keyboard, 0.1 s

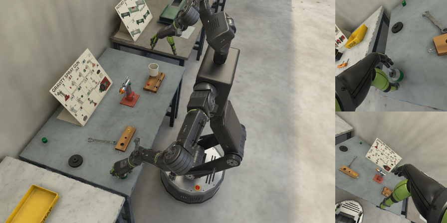R 23 744 1008, 0 100 0, -95 0 31, 96, tips 15 -12 123, 21 106 124, 4 106 125, -13 107 122, -28 104 102. L -168 1240 594, 0 100 0, 99 0 14, 59, tips 15 -10 125, 24 -85 126, 6 -83 125, -10 -40 66, -22 -39 60. Base. Camera 2042, 4 77 64, 100 -6 0

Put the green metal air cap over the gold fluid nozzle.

L> f5 x5
